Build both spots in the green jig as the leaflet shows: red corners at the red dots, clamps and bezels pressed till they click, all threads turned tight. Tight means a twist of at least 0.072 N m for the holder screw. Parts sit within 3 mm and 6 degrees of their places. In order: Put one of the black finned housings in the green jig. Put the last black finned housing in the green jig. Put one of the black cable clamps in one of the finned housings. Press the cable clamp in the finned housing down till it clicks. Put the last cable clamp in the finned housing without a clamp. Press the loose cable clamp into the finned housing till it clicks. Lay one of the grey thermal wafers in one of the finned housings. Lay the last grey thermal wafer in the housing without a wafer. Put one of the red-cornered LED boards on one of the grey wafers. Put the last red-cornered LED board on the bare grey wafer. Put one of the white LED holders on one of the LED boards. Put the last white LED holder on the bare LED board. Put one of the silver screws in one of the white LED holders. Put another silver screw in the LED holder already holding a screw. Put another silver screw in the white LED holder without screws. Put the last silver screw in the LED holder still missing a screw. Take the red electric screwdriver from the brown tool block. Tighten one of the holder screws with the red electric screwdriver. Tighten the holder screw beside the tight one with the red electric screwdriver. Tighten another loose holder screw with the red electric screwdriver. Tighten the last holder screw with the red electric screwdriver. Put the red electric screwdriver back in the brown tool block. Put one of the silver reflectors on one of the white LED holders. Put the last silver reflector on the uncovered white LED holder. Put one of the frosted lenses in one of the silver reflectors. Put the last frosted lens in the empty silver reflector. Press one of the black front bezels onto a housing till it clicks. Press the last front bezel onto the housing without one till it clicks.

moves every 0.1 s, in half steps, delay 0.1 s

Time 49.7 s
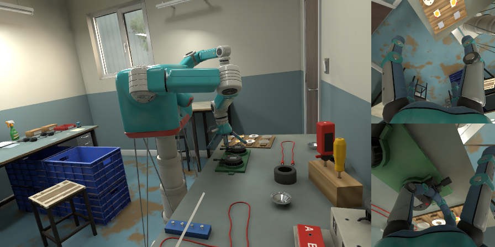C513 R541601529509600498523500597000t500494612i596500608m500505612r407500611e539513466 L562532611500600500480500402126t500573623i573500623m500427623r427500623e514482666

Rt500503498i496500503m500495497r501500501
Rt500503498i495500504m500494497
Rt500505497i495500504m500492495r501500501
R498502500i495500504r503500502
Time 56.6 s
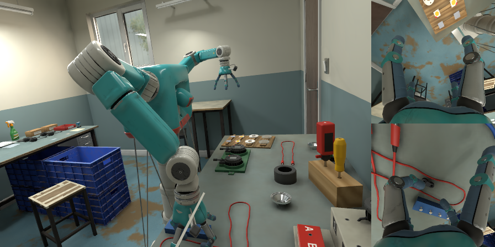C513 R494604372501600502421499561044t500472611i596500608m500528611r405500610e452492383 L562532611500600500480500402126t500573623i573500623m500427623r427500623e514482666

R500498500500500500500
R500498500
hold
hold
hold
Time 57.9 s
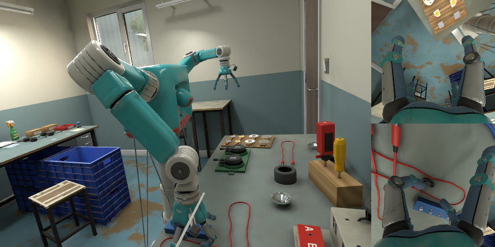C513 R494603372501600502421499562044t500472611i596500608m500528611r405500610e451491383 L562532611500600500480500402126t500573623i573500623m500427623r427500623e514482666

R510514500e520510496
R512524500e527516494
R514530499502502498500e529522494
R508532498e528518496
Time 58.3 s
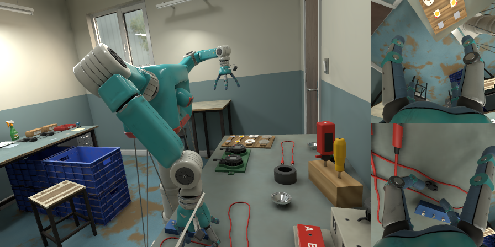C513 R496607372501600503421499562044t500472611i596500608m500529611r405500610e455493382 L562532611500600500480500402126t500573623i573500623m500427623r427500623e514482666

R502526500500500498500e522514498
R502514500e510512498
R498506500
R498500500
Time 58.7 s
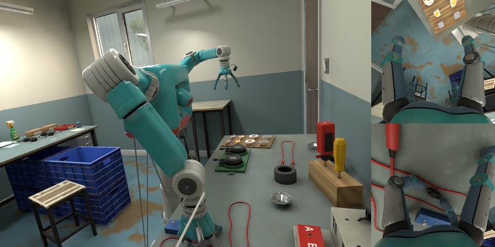C513 R497613371502600503422500562043t500472611i596500608m500528611r405500610e459497382 L562532611500600500480500402126t500573623i573500623m500427623r427500623e514482666

hold
hold
Rt500505500m500496500r498500498
Rt500506500m500495500
hold
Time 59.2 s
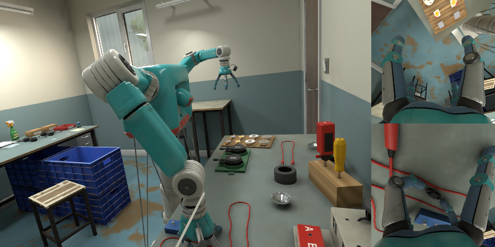C513 R497613371502600503422500562042t500472611i596500608m500528611r405500610e459497382 L562532611500600500480500402126t500573623i573500623m500427623r427500623e514482666

Rt500504500m500495500r498500498
Rt500503500m500495500
Rt500503500m500495500
Rt500498500m500499500
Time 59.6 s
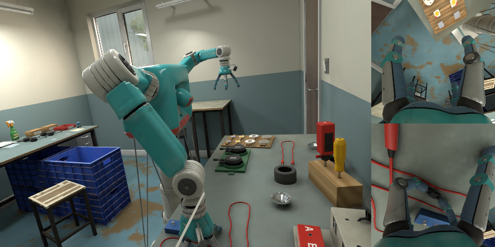C513 R497613371502600503422500562031t500478611i596500608m500522611r406500611e459497382 L562532611500600500480500402126t500573623i573500623m500427623r427500623e514482666

Rt500501499i499500501m500497498r499500499
Rt500501498i496500503m500496497r501500501
Rt500504498i495500504m500495497r503500502
Ri495500504m500496499r503500502
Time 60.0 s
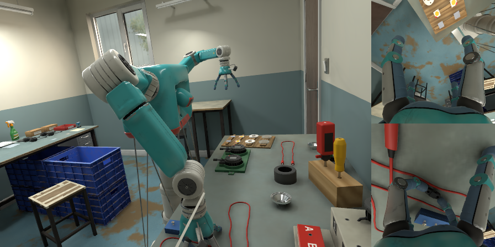C513 R497613371502600503422500562029t500478611i595500609m500521611r407500611e459497382 L562532611500600500480500402126t500573623i573500623m500427623r427500623e514482666

Rt500503499i495500504r503500502
Ri495500504r505500503
R500496500i495500504m500496498r506500504
R500480502500498500500i495500504m500495498
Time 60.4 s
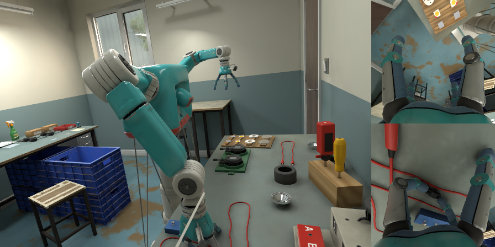C513 R497613371502600502422500562028t500479611i593500611m500521611r411500614e459497382 L562532611500600500480500402126t500573623i573500623m500427623r427500623e514482666

R502462508500494500500i495500504r505500503
R505446524502476500500i496500503
R510438541502456500500
R515444554502440500500i499500501m500497498
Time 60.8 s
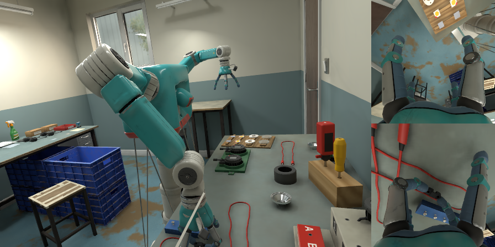C513 R498604375502600503414500552028t500479611i587500616m500520611r417500618e453491383 L562532611500600500480500402126t500573623i573500623m500427623r427500623e514482666

R517452562502430500500m500497499r499500499
R519460563502426500500i501500499r498500499
R518468566502426502500i503500498r497500499
R518472566502428502500
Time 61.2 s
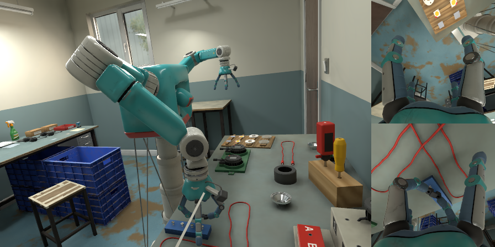C513 R501595386501600504400500509028t500479611i587500616m500520611r417500617e451489384 L562532611500600500480500402126t500573623i573500623m500427623r427500623e514482666

R518474566502428500500
R518478566502428500500m500496498r500500499
R520480565502426502500t500503499m500495498r499500499
R520482565502426502500m500496498r500500499
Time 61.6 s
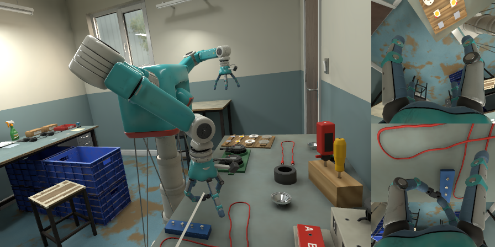C513 R506589403498600504414500449028t500479611i590500614m500520611r415500617e454489383 L562532611500600500480500402126t500573623i573500623m500427623r427500623e514482666

R518482566502428502500t500502499r501500500e540504498
R518484566502428502500t500502499m500497498r501500501
R520484565500428500500t500501500m500497499r501500501
R517488564500430500500t500502501i506500494m500499501r489500492
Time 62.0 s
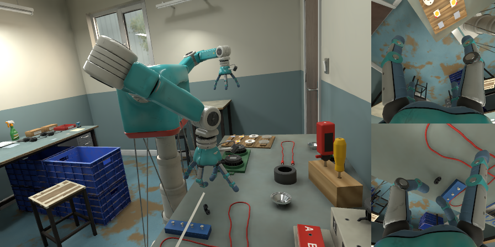C513 R509586415495600503448500415022t500481610i590500614m500517609r415500616e461490383 L562532611500600500480500402126t500573623i573500623m500427623r427500623e514482666

R512492540500456500500t500503501m500497502
R503496514t500504501
Rt500504501m500496501
R498498500500500500500t500504500m500495500
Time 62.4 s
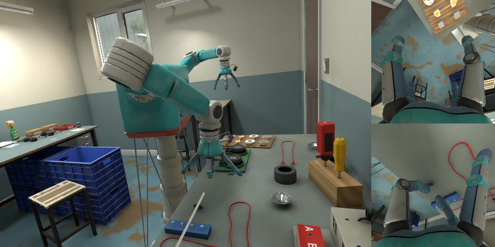C513 R512585424494600501479500402016t500485611i592500612m500514611r405500609e469492383 L562532611500600500480500402126t500573623i573500623m500427623r427500623e514482666

Rt500504500m500495500
Rt500505500m500495500
Rt500505500m500495500
Rt500505500m500495500
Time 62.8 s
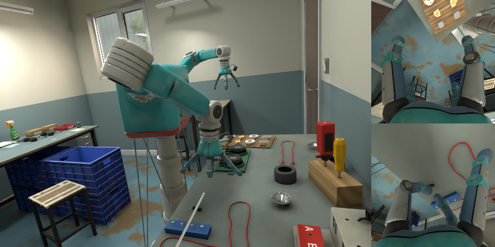C513 R512585424494600501479500402005t500490611i592500612m500509611r404500609e469492383 L562532611500600500480500402126t500573623i573500623m500427623r427500623e514482666

R496502499500504500500t500493500m500508500
R487516497500510498500t500487500m500514500
R474532493499516496500
R463548489499524496500
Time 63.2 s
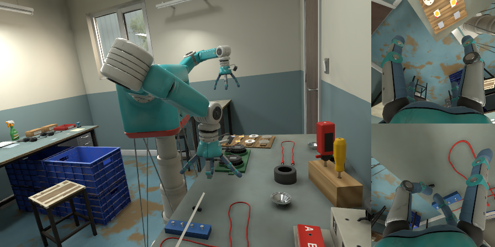C513 R510588424495600501474500403018t500484611i592500612m500515611r404500609e468493383 L562532611500600500480500402126t500573623i573500623m500427623r427500623e514482666

R457558488499530494500m500504500
R455562489497532495500
R459556490497530495500
R467542490499522496500
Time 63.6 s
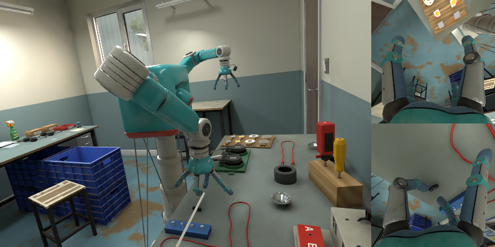C513 R502599421498600501456500410028t500479611i592500612m500520611r404500609e465497382 L562532611500600500480500402126t500573623i573500623m500427623r427500623e514482666

R478526494500514498500
R489510498
hold
R500498500
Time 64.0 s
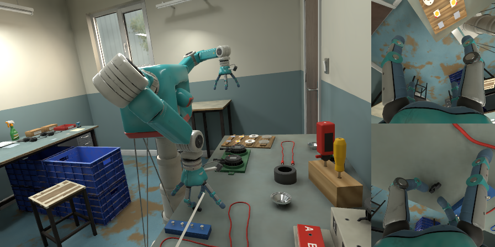C513 R497606420500600500446500416028t500479611i592500612m500521611r404500609e464500381 L562532611500600500480500402126t500573623i573500623m500427623r427500623e514482666

hold
hold
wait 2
R498512498500502498500
R497526496
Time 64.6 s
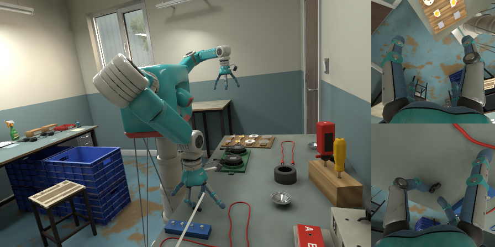C513 R497606420500600500446500416028t500479611i592500612m500521611r404500609e464501381 L562532611500600500480500402126t500573623i573500623m500427623r427500623e514482666

R497528496
R498524498
R498514500
hold
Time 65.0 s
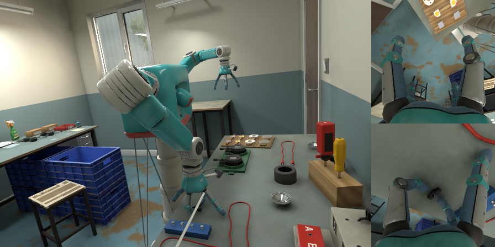C513 R497612419500600500445500416028t500479611i592500612m500521611r404500609e466504381 L562532611500600500480500402126t500573623i573500623m500427623r427500623e514482666

hold
Rt500505500m500496500
Rm500495500
Rt500505500m500495500
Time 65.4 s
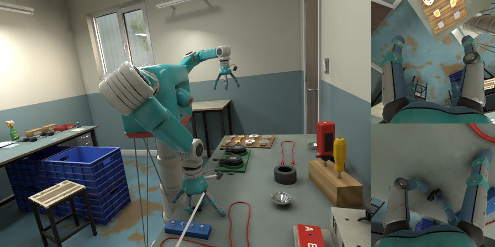C513 R497612419501600500445500416022t500483611i592500612m500518611r404500609e467505381 L562532611500600500480500402126t500573623i573500623m500427623r427500623e514482666

Rt500504500m500495500
Rt500504500m500495500
Rt500504500m500495500
Rt500504500m500495500
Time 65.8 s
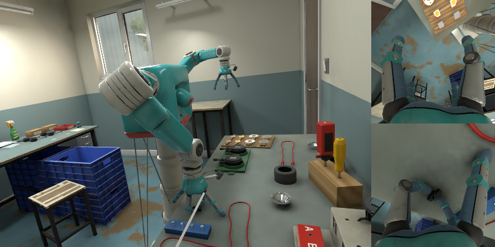C513 R497612419501600500445500416014t500487611i592500612m500514612r404500609e467505381 L562532611500600500480500402126t500573623i573500623m500427623r427500623e514482666

Rt500505500m500494500
Rt500505500m500494500
Rt500501500m500498499
Rt500502498i503500497m500496497r501500501
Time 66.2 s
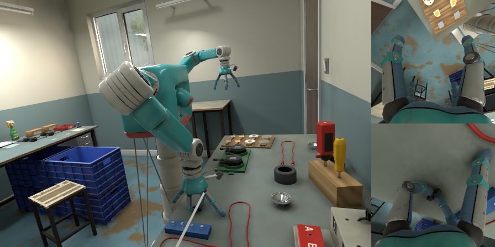C513 R497612419501600500445500416005t500491612i592500612m500510613r404500609e466505381 L562532611500600500480500402126t500573623i573500623m500427623r427500623e514482666

Rt500502497i501500500m500495495r505500504
Rt500504497i499500501m500494496
Ri498500502r505500504
Rr505500504
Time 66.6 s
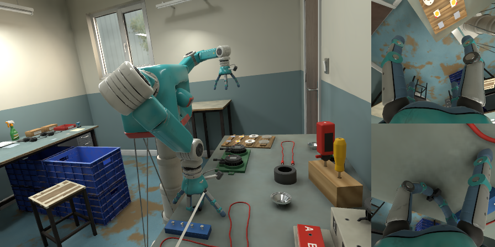C513 R497612419501600500445500416005t500491611i592500612m500509611r408500612e466505381 L562532611500600500480500402126t500573623i573500623m500427623r427500623e514482666

Ri497500502r505500504
Rr506500504
hold
R501488504i496500503
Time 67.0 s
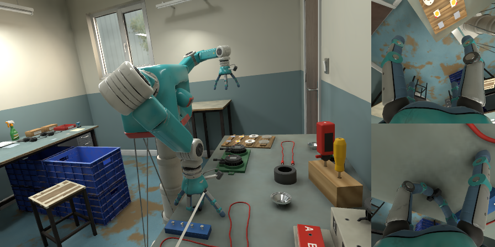C513 R497612419501600500445500416005t500491611i590500614m500509612r414500617e466505381 L562532611500600500480500402126t500573623i573500623m500427623r427500623e514482666

R504478509i495500503r503500502
R513482526e521498502
R523490542
R528496549i497500502
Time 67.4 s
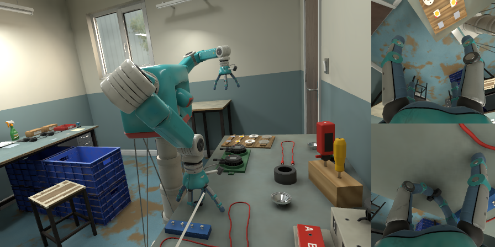C513 R499610423501600500445500416005t500491611i585500617m500509612r417500618e468504381 L562532611500600500480500402126t500573623i573500623m500427623r427500623e514482666

R529498551
R527500550
R523502544
R515510525
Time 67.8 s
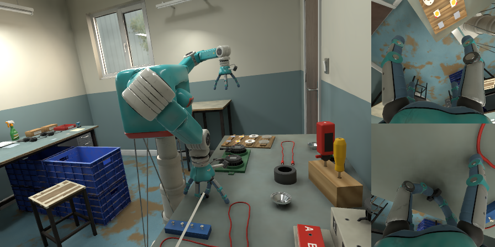C513 R505610434500600500445500416005t500491611i583500618m500509612r417500618e478510383 L562532611500600500480500402126t500573623i573500623m500427623r427500623e514482666

R506516511
hold
R498504500t500502499m500495497
Rt500501500m500498499r501500501
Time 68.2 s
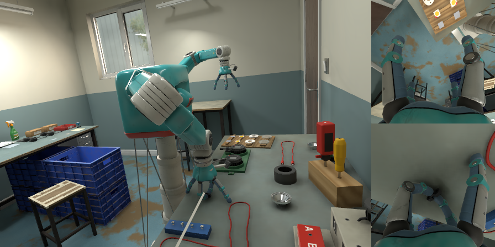C513 R507611437500600500445500416005t500491611i584500618m500509612r415500617e482513384 L562532611500600500480500402126t500573623i573500623m500427623r427500623e514482666

Rt500499500m500501500
Rt500498500m500502500
Rt500496499m500504499r501500501
Rt500495500m500505500r501500500
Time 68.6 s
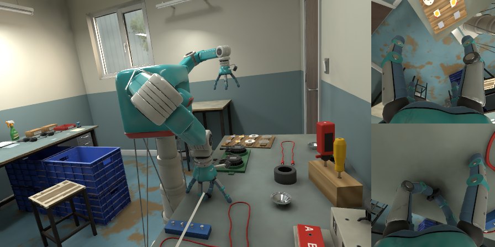C513 R507611437500600500445500417008t500489611i584500618m500511612r414500617e482513384 L562532611500600500480500402126t500573623i573500623m500427623r427500623e514482666

Rt500488500i504500497m500512500r495500496
Rt500485501i508500494m500516500r495500496
Ri510500493r493500495
Rt500493500i508500494r493500494
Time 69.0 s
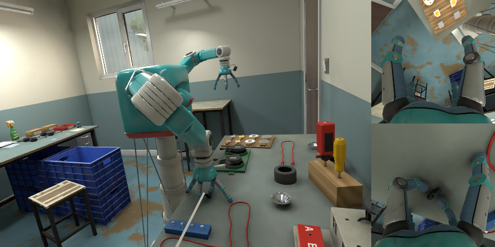C513 R507612437500600500445500417033t500476612i589500614m500523611r411500615e482514384 L562532611500600500480500402126t500573623i573500623m500427623r427500623e514482666

Ri506500495r491500492
Rm500501500r494500494
Rr497500497
Ri503500497
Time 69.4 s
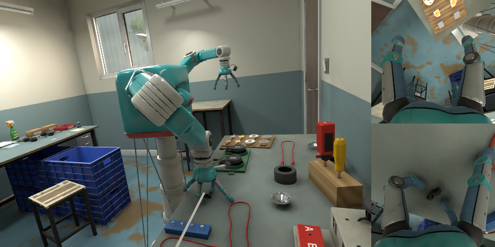C513 R506612437500600500445500416043t500472611i594500610m500528611r403500608e482514384 L562532611500600500480500402126t500573623i573500623m500427623r427500623e514482666

Rr500500501
hold
hold
R494496491
R489496484
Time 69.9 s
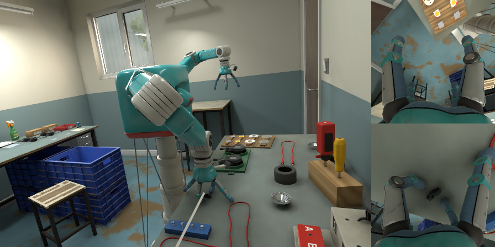C513 R506612436500600500445500416043t500472611i594500610m500528611r404500609e482514384 L562532611500600500480500402126t500573623i573500623m500427623r427500623e514482666

R489494486
R492492489r498500498
R494492493
R497492495
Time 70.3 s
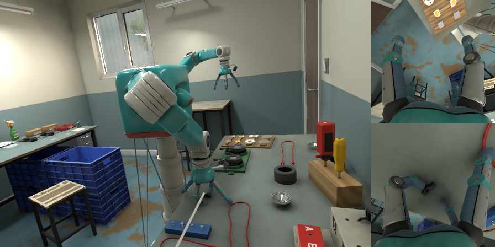C513 R504611433500600500445500416043t500472611i594500610m500528611r405500610e479512383 L562532611500600500480500402126t500573623i573500623m500427623r427500623e514482666

R495490495
R494492493
R494492493
R494494491
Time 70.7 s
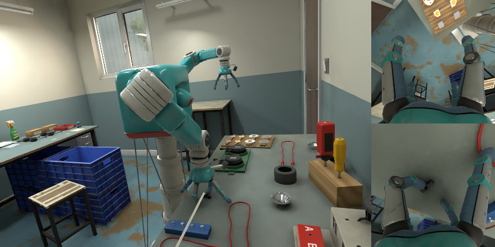C513 R504610432500600500445500416043t500472611i594500610m500528611r405500610e477510383 L562532611500600500480500402126t500573623i573500623m500427623r427500623e514482666

R494496491
R494496493
R501488504
R509480516
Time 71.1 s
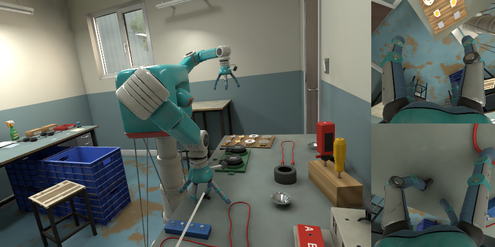C513 R503609431500600500445500416043t500472611i594500610m500528611r405500610e475509382 L562532611500600500480500402126t500573623i573500623m500427623r427500623e514482666

R515478522
R512482520
R506488511
Re511496504
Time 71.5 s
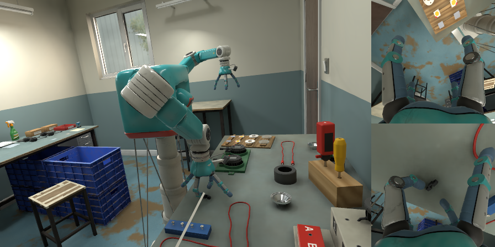C513 R505605435500600500445500416043t500472611i594500610m500528611r405500610e478508383 L562532611500600500480500402126t500573623i573500623m500427623r427500623e514482666

hold
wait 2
R498498500
hold
hold
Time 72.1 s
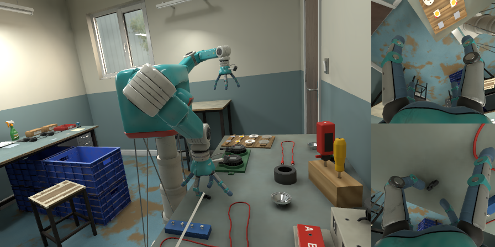C513 R505605435500600500445500416043t500472611i594500610m500528611r405500610e479507383 L562532611500600500480500402126t500573623i573500623m500427623r427500623e514482666

R492504489
R483510477
R480512473
R483514477
